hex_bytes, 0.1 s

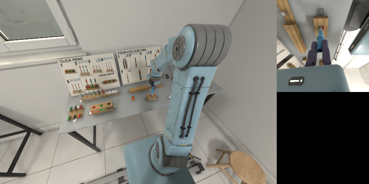R 116 486 491, 0 100 -1, 50 -1 -87, 15. Camera 610, 0 73 68, 100 0 0

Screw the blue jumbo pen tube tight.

7EA7FF8017FC800A83FDC
